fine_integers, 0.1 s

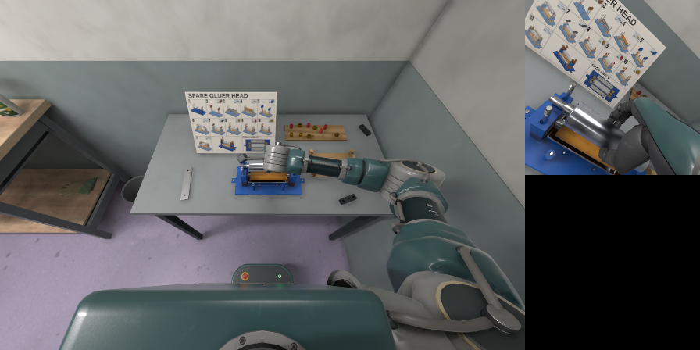R 516 -28 134, 0 0 -100, 100 -1 0, 37, tips 16 21 124, 24 74 125, 7 74 125, -10 43 56, -22 41 51. Base. Head 0 60. Camera 122 -3 734, 50 0 -86, 0 -100 0
51581,-2817,13442,-22298,-22117,-7,3729,1606,2127,12434,2404,7354,12550,696,7359,12520,-999,4302,5614,-2181,4146,5072,0,0,0,-13,10403

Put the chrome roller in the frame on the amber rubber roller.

51586,-2913,13393,-22299,-22123,-19,2269,2117,6737,10325,2056,4755,11742,544,4874,11501,-1016,4287,5593,-2128,4103,5157,0,3,1,-21,10401
